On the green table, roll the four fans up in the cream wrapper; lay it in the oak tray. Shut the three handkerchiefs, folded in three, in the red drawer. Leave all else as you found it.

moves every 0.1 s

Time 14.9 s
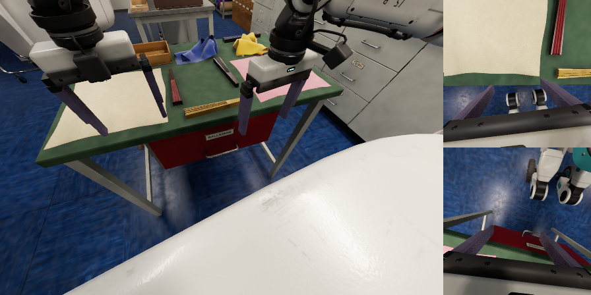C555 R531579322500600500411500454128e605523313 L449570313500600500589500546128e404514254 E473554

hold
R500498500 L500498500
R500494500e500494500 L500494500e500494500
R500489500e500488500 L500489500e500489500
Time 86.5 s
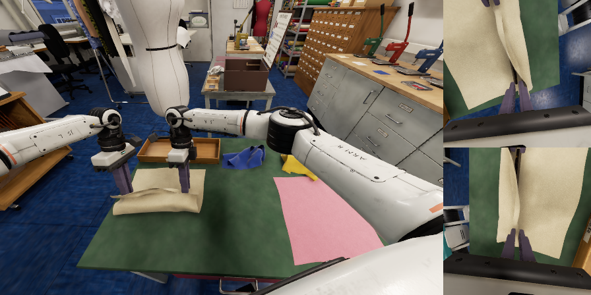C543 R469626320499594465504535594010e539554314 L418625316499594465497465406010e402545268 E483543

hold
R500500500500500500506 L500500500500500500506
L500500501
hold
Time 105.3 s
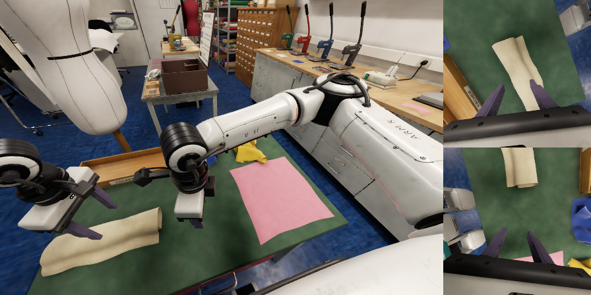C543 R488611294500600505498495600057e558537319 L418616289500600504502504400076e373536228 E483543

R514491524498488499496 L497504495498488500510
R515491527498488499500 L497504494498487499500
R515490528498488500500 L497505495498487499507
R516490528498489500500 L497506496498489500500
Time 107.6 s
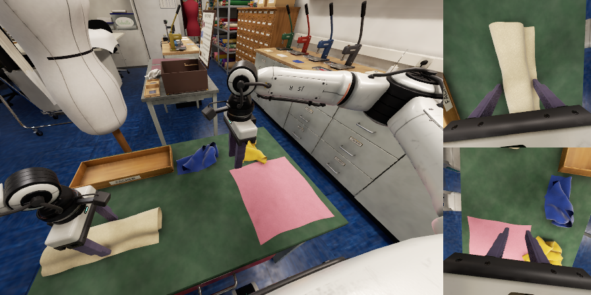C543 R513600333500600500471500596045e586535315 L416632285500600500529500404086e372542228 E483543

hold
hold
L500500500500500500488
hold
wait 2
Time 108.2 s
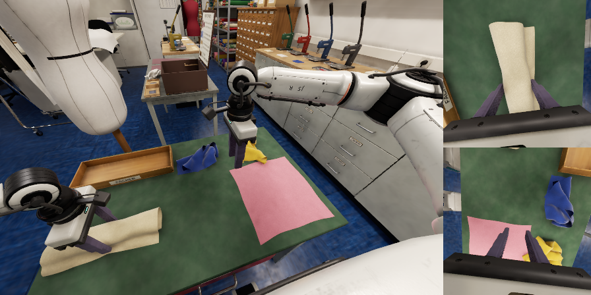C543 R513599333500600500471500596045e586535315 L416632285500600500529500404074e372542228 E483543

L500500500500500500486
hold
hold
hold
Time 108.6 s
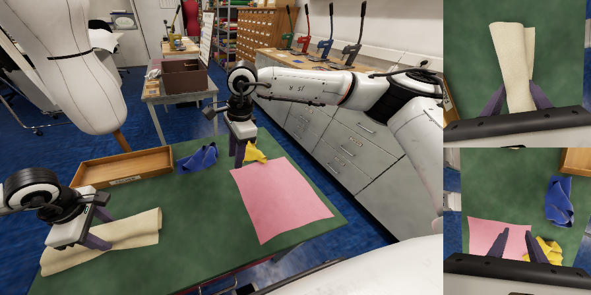C543 R513599333500600500471500596045e586535315 L416632285500600500529500404060e372542228 E483543

L500500500500500500490
L500500500500500500490
L500500500500500500495
hold
hold
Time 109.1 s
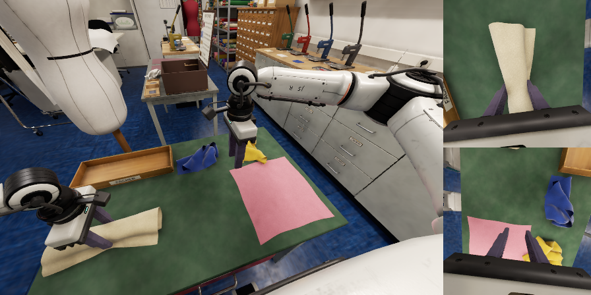C543 R513600333500600500471500596045e586535315 L416632285500600500530500404048e372542228 E483543

hold
L500500500500500500490
hold
hold
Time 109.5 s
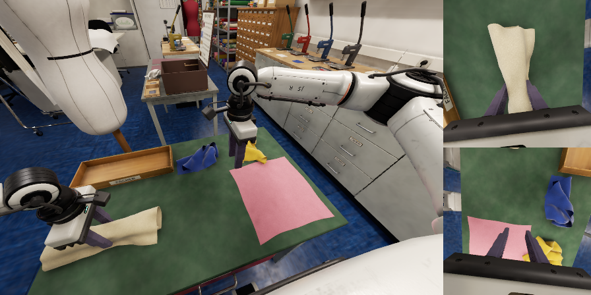C543 R513599333500600500471500596045e586535315 L416632285500600500529500404047e372542228 E483543

hold
hold
hold
hold
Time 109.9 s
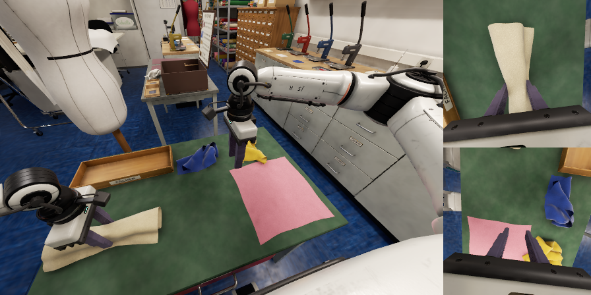C543 R513600333500600500471500596045e586535315 L416632285500600500529500404047e372542227 E483543

hold
hold
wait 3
Re500501500 L500495501e500494501
L500489502
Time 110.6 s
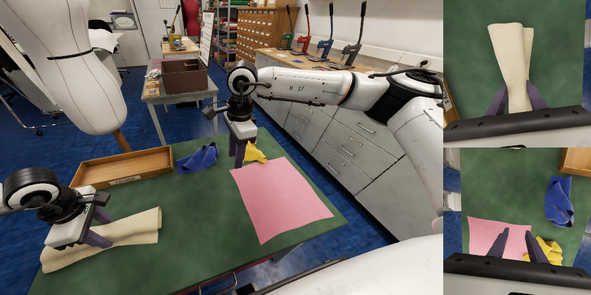C543 R513599333500600500471500596045e586536315 L416632285500600500530500404047e373541228 E483543

L500485503
L499483502
L499482503
L499482504
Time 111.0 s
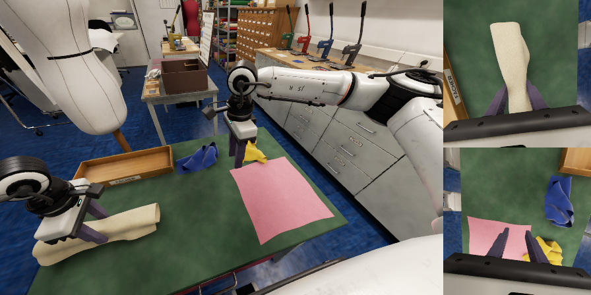C543 R513599333500600500471500596045e586536315 L416625286500600500529500404047e372539227 E483543

L499483506
L498484510
L497484515
L496483520501500501500
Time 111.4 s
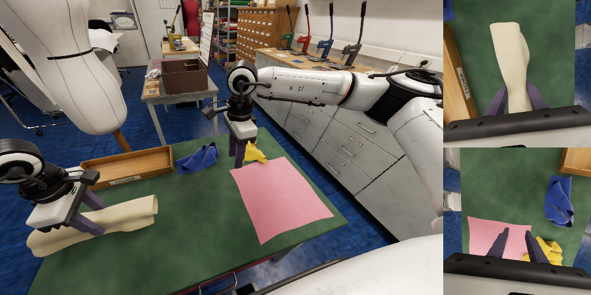C543 R513599333500600500471500596045e586536315 L415617291500600500530500404047e373536229 E483543

L495484524502500501500
L494487526502500501500
L493491527502500501500
L493495528502500501500
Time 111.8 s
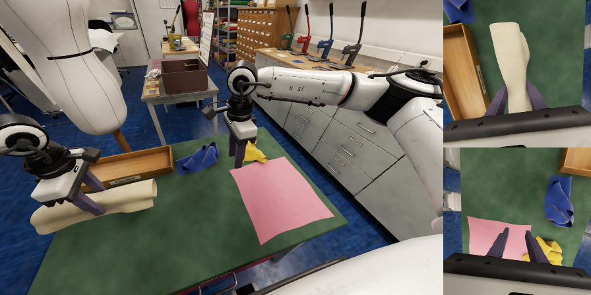C543 R513599333500600500471500596045e586536315 L412612302499600502530502405047e376534235 E483543

L493498530502500500500e509497518
L492499532503500501500e510497519
L491499535503500501500e511501520
R500500500 L490499538503500501500e513503522
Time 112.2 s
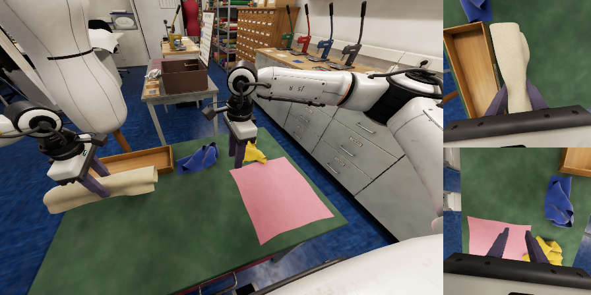C543 R513600333500600500471500596045e586536315 L408611316498600505529505405047e380534244 E483543

L490500539503500501500e515501523
L490499539504500501500
L490499537504500501500
L491499535503500502500
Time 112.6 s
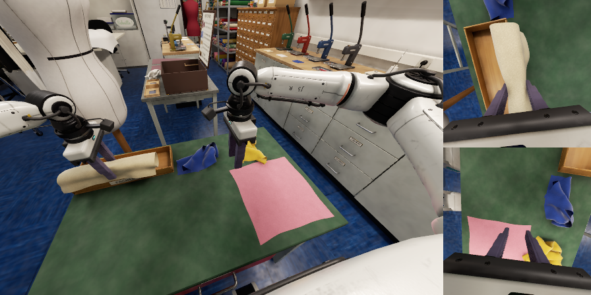C543 R513600333500600500471500596045e586536315 L404612333498600509529509405047e387536254 E483543

L492499530503500502500
L493500525
L494502521
L495504519502500501500
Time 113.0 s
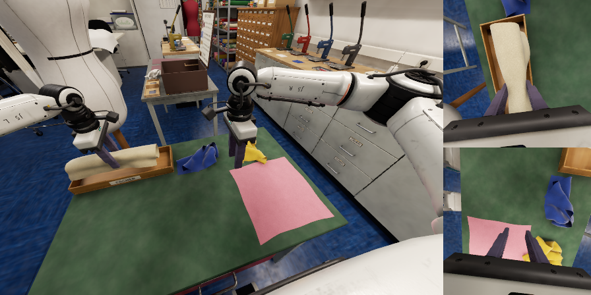C543 R513600333500600500471500596045e586536315 L401612344497599511529511405047e395538262 E483543

L496507517
L496508514
L497507511
L497506508
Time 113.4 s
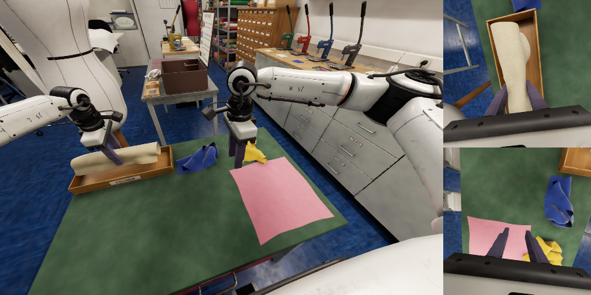C543 R513600333500600500471500596045e586536315 L399616351496599512529513405047e401541267 E483543

L498503505501500500500
hold
hold
hold
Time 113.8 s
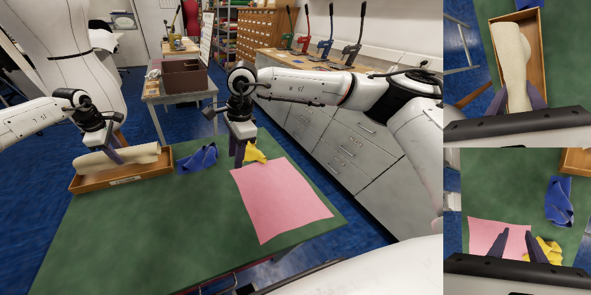C543 R513600333500600500471500596045e586536315 L399617352496599513529514405047e402542268 E483543

hold
hold
hold
hold
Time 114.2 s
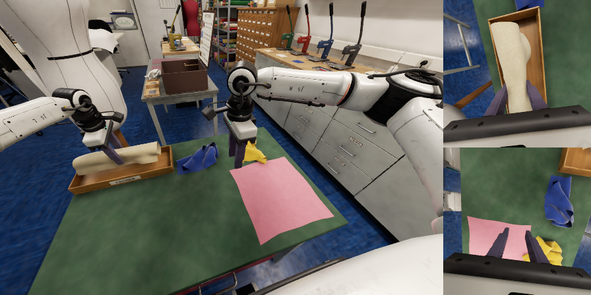C543 R513600333500600500471500596045e586536315 L399617352496599513529514405047e402542268 E483543

hold
hold
hold
hold
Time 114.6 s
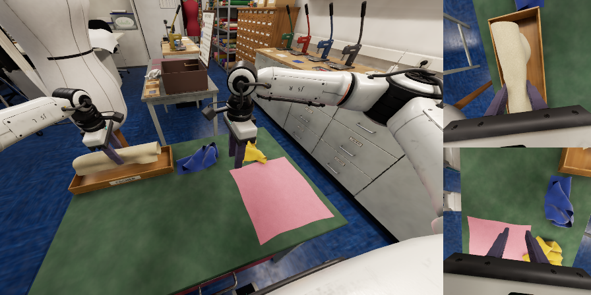C543 R513600333500600500471500596045e586536315 L399617352496599513529514405047e402542268 E483543

L500505500
L500510501
L500513501
L500514501
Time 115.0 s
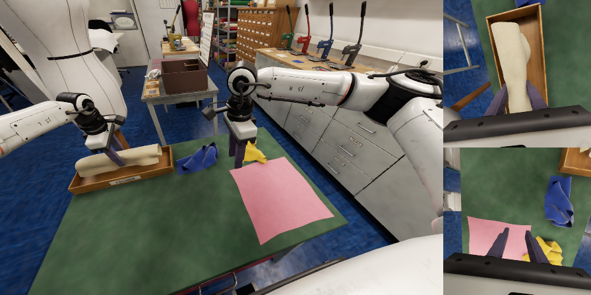C543 R513600333500600500471500596045e586536315 L399620352496599513529513405047e403544269 E483543

L500514501
L500513500499500500500
L501510499
L501507497499500500500
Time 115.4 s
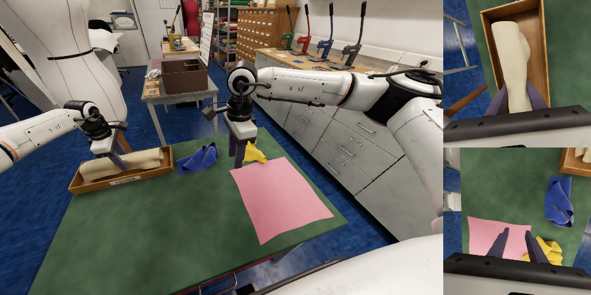C543 R513600333500600500471500596045e586536315 L399626352497599512529513405046e405547270 E483543

L501505494499500500500
L502505493498500499500
L502505494
L502505494498500500500
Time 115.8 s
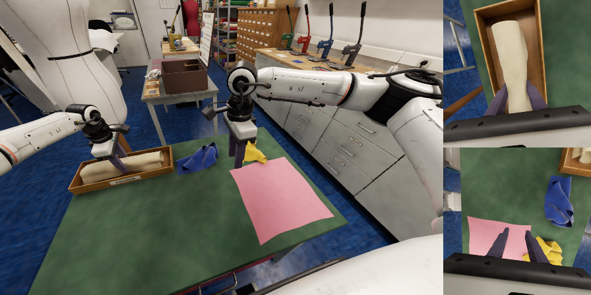C543 R513600333500600500471500596045e586536315 L399628350497599510529511405047e403548269 E483543

L502506494498500500500
L502507494
L501507495497500499500
L501507495
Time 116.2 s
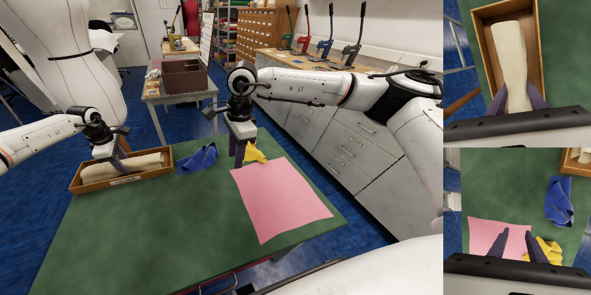C543 R513600333500600500471500596045e586536315 L400629349497599510529510405047e402548269 E483543

hold
hold
hold
L501506496
L501505497498500499510
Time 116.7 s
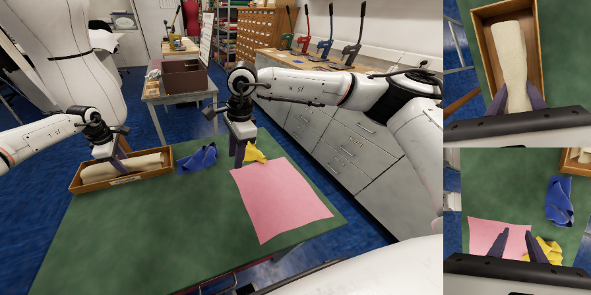C543 R513600333500600500471500596045e586536315 L400629349497599510529510405047e402548268 E483543

L501504498498500500509
L501502499499500500515
L500501499
L500500499499500499516
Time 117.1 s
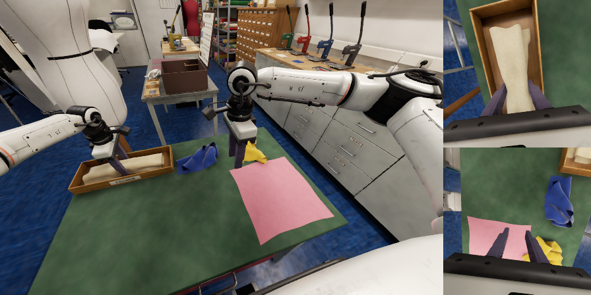C543 R513600333500600500471500596045e586536315 L400629349497600509529510405063e402548268 E483543

L500498500
L501497501
L500496501
L500494500
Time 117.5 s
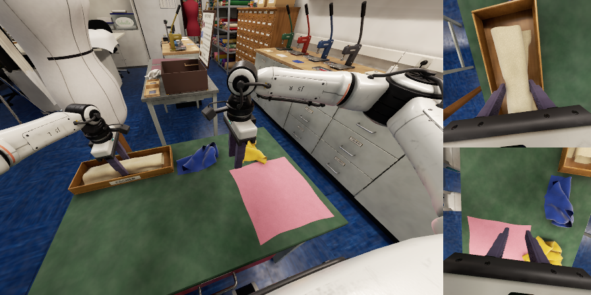C543 R513600333500600500471500596045e586536315 L400627349498600509529509405065e403547269 E483543

L501488499
L501481499
L501477498
L502476498500500501500
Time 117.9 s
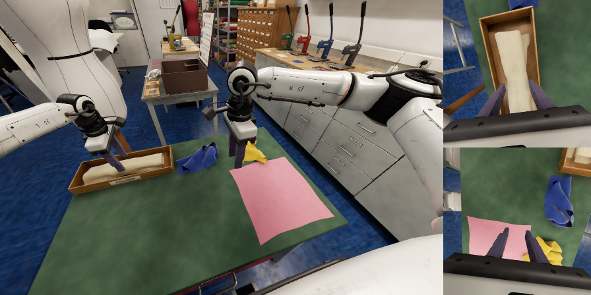C543 R513600333500600500471500596045e586536315 L401619348497600509530509405065e401543267 E483543

L503478498
L504482496500500500500
L506486494500503499500
L510488491499506500495
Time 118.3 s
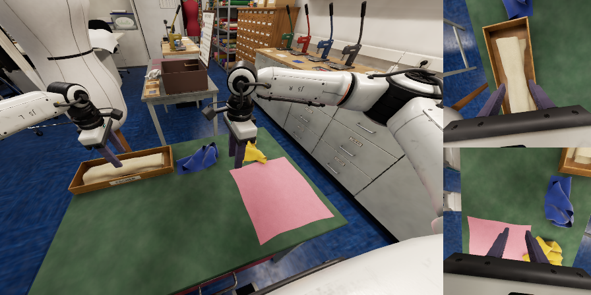C543 R513600333500600500471500596045e586536315 L403611346497600509526510404065e398539265 E483543

L515489488498509500500
L519490484497512500491
L522490482497515500500
L523490480497517500495
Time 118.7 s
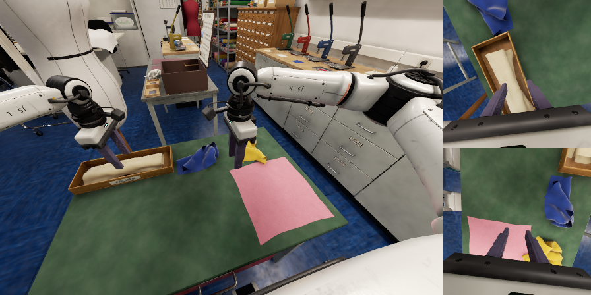C543 R513600333500600500471500596045e586536315 L412607339498600506507507400051e395535262 E483543

L524492479497517500500
L524492480496517500496
L523493481496517500500
L520494483497515499500e499493498
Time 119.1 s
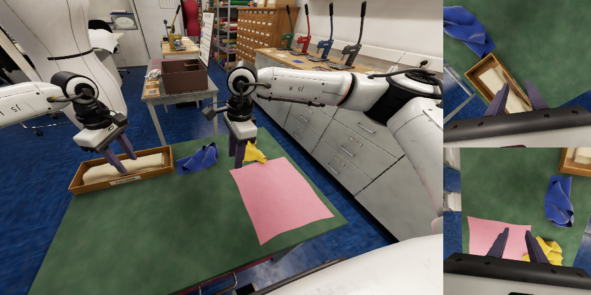C543 R513600333500600500471500596045e586536315 L422603330499600502481502402047e393533260 E483543

L516495486498511499500
L512496490498508499500
L506499495499505499500
L502500498499502500497
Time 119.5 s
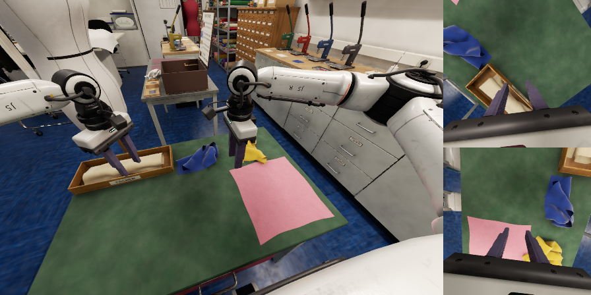C543 R513599333500600500471500596045e586536315 L426602327500600500470500404047e393531259 E483543

L500500499499500500497
L500500500500500500497
L500500501500500500497
hold
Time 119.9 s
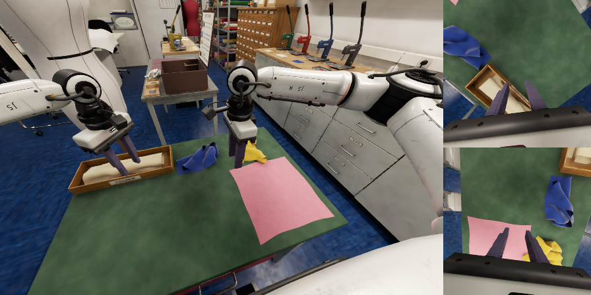C543 R513599333500600500471500596045e586536315 L426602327500600500470500405044e393531259 E483543

L500500500
hold
hold
R490503505500503500497
R479506509500506500496
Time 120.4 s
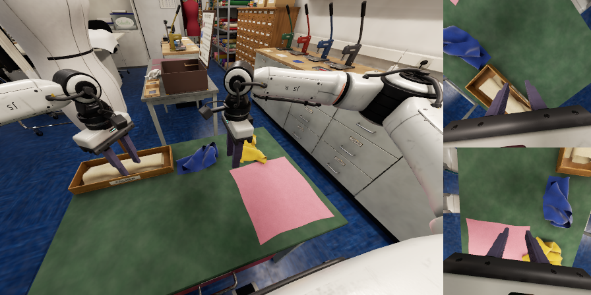C543 R510600334500600499474501596045e584536315 L426602327500600500470500405044e393531260 E483543

R472508513500508500500e472498507
R468509515501510500500e467499507
R465509516501511500494
R463510517501511501495
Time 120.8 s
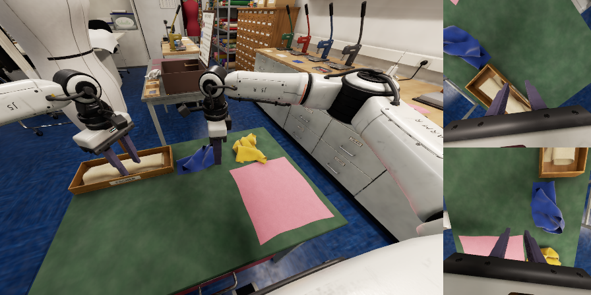C543 R496605341501600499489501599036e569536318 L426602327500600500470500405044e393531260 E483543

R465511517501510501500
R468512516501510501500
R473513514501509500500
R477514512501508500500
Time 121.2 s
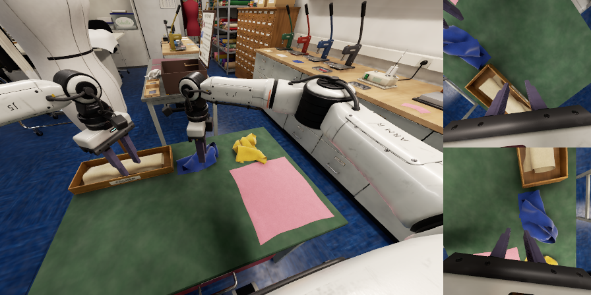C543 R482610347501600499503501600036e553539318 L426602327500600500470500405044e393531260 E483543

R480517511501508501500
R482519511501507501500
R484519511501506500500
R485519509501506500497
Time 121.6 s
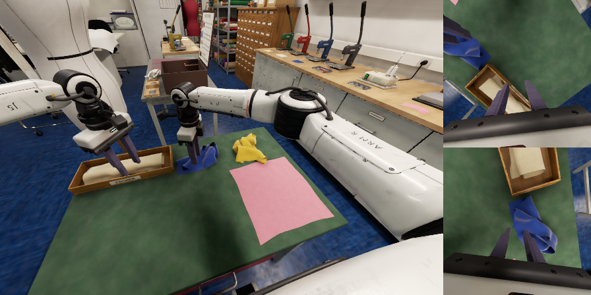C543 R475618352501600499514501599036e541544316 L426602327500600500470500405044e393531260 E483543

R488516507501505501500
R492512506501504501500
R495506503
R498502501
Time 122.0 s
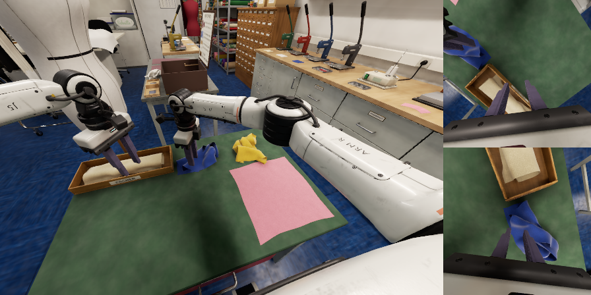C543 R472623353500600500519500598033e535547314 L426602327500600500470500405044e393531259 E483543

R500500500500500500500
hold
R500500500
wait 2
R500504500500499500500
R500509500500498500500
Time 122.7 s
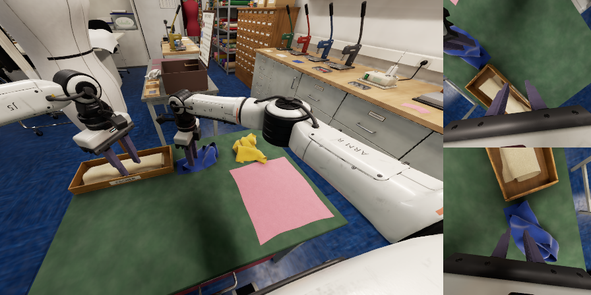C543 R472624354500600500518500598033e535548314 L426602327500600500470500405044e393531260 E483543

R500513500500497500500
R500514500500497500500
R500514500500497500500
R500514500500497500500
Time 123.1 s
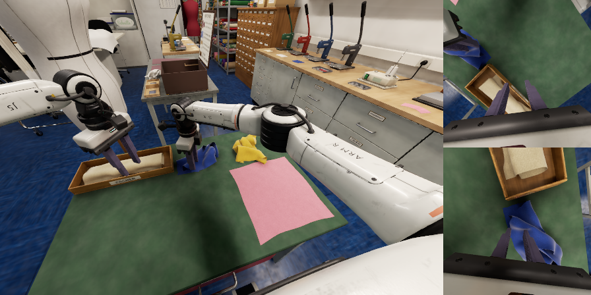C543 R472630354500600500513500599033e534551313 L426602327500600500470500405044e393531260 E483543

R500511500
R500509500500498500500
hold
hold
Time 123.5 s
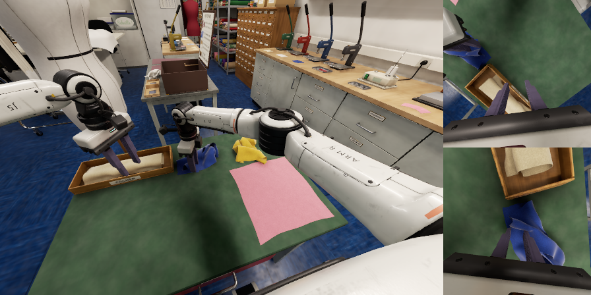C543 R472633354500600500511500599033e533553313 L426602327500600500470500405044e393531260 E483543

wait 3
R500501500
R500502500
R500503500
R500504500
hold
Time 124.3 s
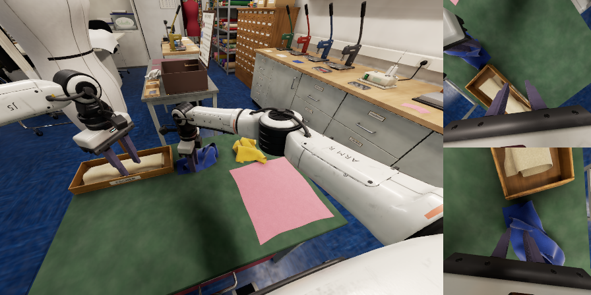C543 R471633354500600500511500599033e533553313 L426602327500600500470500405044e393531260 E483543

R500503500500500500492
hold
hold
hold
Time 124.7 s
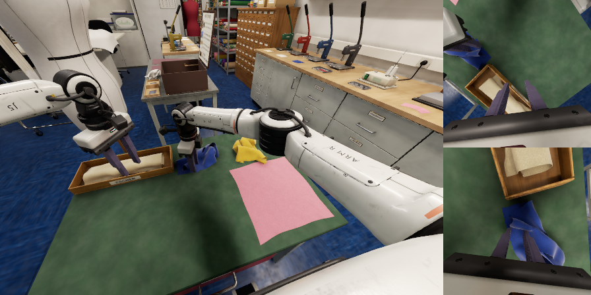C543 R471633354500600500511500599026e533553313 L426602327500600500470500405044e393531260 E483543

R500502500
hold
R500503499500500500490
R500503499500500500490
